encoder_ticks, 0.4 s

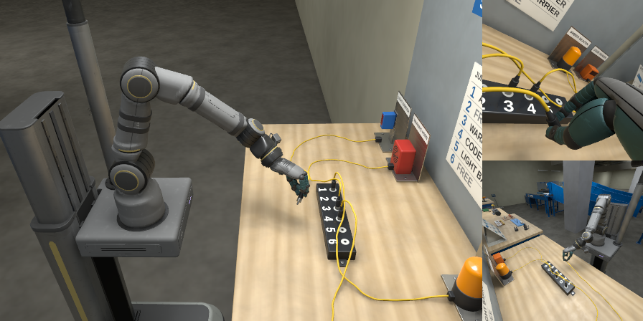R joints 2 8 13 124 98 -34 -59, 517 -4 107, 28 -3 -96, 73 -64 24, 3, tips 13 28 104, 14 50 106, 5 37 54. Torso joints 524. Base. Camera 416 -850 773, -6 83 -55, 100 4 -4
2066,2137,2192,3455,3165,1664,1372,3,13,28,104,14,50,106,5,37,54,524,0,0,2048

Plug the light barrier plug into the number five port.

2090,2126,2157,3498,2967,1713,1740,0,14,35,102,14,43,104,5,37,54,524,0,0,2048
